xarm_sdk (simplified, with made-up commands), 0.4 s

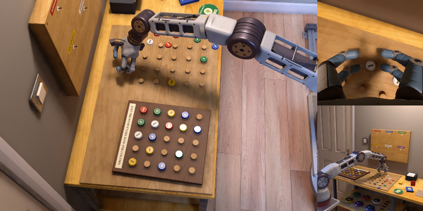R 1163 -172 48, 46 17 -87, 34 -94 0, 46, tips 18 -31 131, 18 31 131, -18 31 131, -18 -31 130. Base. Camera 821 720 1370, 11 -47 -88, -99 -11 -6
arm.set_servo_cartesian([1162.5, -171.6, 47.9, -179.9, -29.6, 19.9])
arm.set_gripper_position(307)
arm.move_thumb(18.4, -30.8, 130.6)
arm.move_index(18.4, 30.7, 130.6)
arm.move_middle(-18.4, 31.5, 130.8)
arm.move_ring(-18.4, -30.9, 130.4)
base.move(0.0, 0.0, 0.0)

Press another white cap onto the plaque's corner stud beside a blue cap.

arm.set_servo_cartesian([1163.1, -173.5, 39.0, -180.1, -29.7, 19.9])
arm.set_gripper_position(303)
arm.move_index(18.4, 30.8, 130.6)
arm.move_middle(-18.4, 32.1, 130.6)
arm.move_ring(-18.4, -31.1, 130.5)
